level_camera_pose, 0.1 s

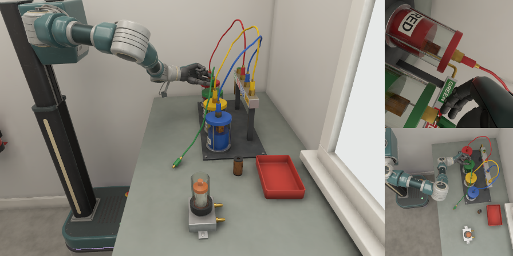R 59 379 1056, 89 23 -39, 41 -2 91, 19, tips 14 28 124, 24 62 125, 6 63 125, -10 43 56, -22 41 51. Base. Camera 1356, -2 49 87, 100 5 0
R515595514589523461541498591019t500500500i500500500m500500500r500500500l500500500 B500500500

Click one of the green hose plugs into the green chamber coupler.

R515594514588529461541499591020i500501500r500500502l500499502
